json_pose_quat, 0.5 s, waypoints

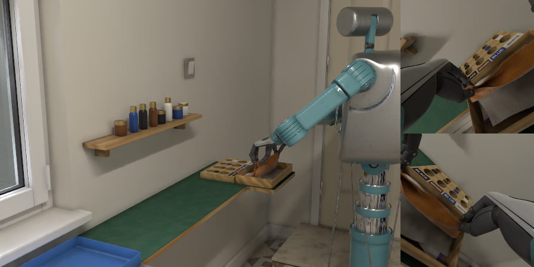R 461 -84 104, 19 0 -98, 98 0 19, 0, tips 16 37 125, 23 48 125, 5 47 125. L 473 109 94, 19 0 -98, -98 0 -19, 1, tips 15 -41 123, 21 -56 125, 4 -57 124. Base. Camera -274 2066 678, 46 -86 -21, -88 -47 -1
{"right": {"position": [0.461, -0.084, 0.104], "rotation": [0.069, 0.705, 0.703, 0.068], "gripper": 0.000, "thumb": [0.016, 0.037, 0.125], "index": [0.023, 0.048, 0.125], "middle": [0.005, 0.047, 0.125]}, "left": {"position": [0.473, 0.109, 0.094], "rotation": [0.066, -0.703, 0.704, -0.068], "gripper": 0.001, "thumb": [0.015, -0.041, 0.123], "index": [0.021, -0.056, 0.125], "middle": [0.004, -0.057, 0.124]}, "base": [0.000, 0.000, 0.000]}

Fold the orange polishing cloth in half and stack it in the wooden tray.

{"right": {"position": [0.497, -0.083, 0.140], "rotation": [0.056, 0.706, 0.704, 0.058], "thumb": [0.017, 0.058, 0.117], "index": [0.019, 0.035, 0.118], "middle": [0.005, 0.041, 0.121]}, "left": {"position": [0.504, 0.110, 0.122], "rotation": [0.054, -0.704, 0.705, -0.057], "gripper": 0.000, "thumb": [0.017, -0.056, 0.117], "index": [0.020, -0.044, 0.120], "middle": [0.004, -0.054, 0.122]}}
